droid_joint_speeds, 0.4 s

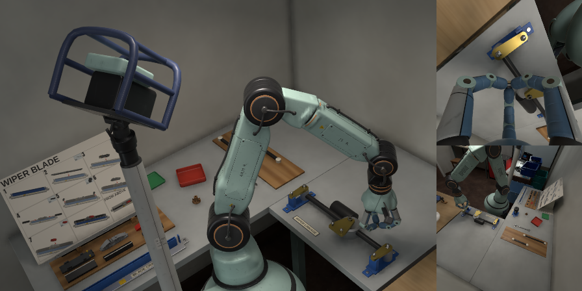R joints 113 19 116 15 51 -162, -176 -396 101, 1 -1 -100, 78 62 1, 8, tips 0 -12 132, 11 6 132, -10 5 132. Torso joints 148. Base. Camera -1026 301 1227, 77 -24 -59, -39 -91 -13

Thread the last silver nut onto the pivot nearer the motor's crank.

[0.17, 0.19, -0.12, -0.02, -0.05, -0.19, 1.00, 0.000, 0.000, 0.000, 0.000, 0.000, 0.000, 0.000, 0.000, 0.000, 0.000, 0.000, 0.000, 0.000]
